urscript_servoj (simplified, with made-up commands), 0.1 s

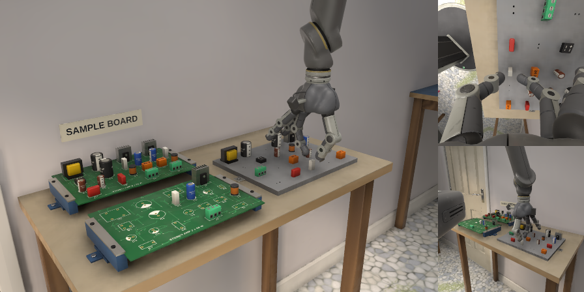R joints 30 38 -15 125 22 24 -36, 365 -295 54, 0 1 -100, 77 -64 0, 24, tips 0 -25 176, 30 124 157, 0 23 178, -30 125 157. Torso joints 849. Base. Camera 395 658 404, 21 -92 -34, -98 -21 -2
servoj([0.5305, 0.6556, -0.2675, 2.1820, 0.3887, 0.4188, -0.6293])
rq_move(215)
set_thumb([0.000, -0.025, 0.176])
set_index([0.030, 0.124, 0.157])
set_middle([0.000, 0.023, 0.178])
set_ring([-0.030, 0.125, 0.157])
set_torso([0.849])
set_base([0.000, 0.000, 0.0000])

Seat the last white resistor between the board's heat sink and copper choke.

servoj([0.5271, 0.6580, -0.2669, 2.1839, 0.3927, 0.4096, -0.6245])
set_index([0.030, 0.124, 0.158])
set_middle([0.000, 0.022, 0.178])
set_base([0.000, 0.000, -0.0002])
